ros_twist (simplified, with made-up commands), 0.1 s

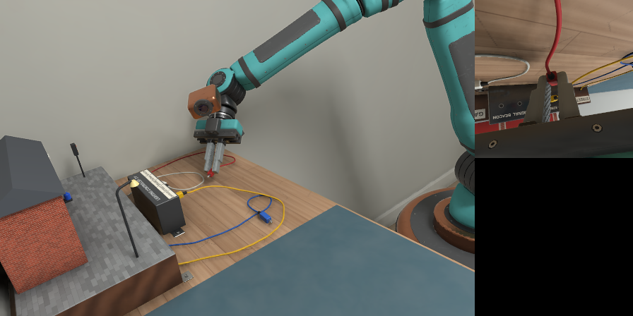R 775 333 39, 6 74 -67, -100 9 0, 11. Base. Camera 477 1042 403, 28 -87 -41, -96 -24 -14

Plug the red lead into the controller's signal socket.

twist: {linear: {x: 0.072, y: 0.059, z: 0.009}, angular: {x: 0.01, y: 0.02, z: -0.66}}
gripper: {position: 0.000}
cmd_vel: {linear: {x: 0.000, y: 0.000}, angular: {z: 0.00}}
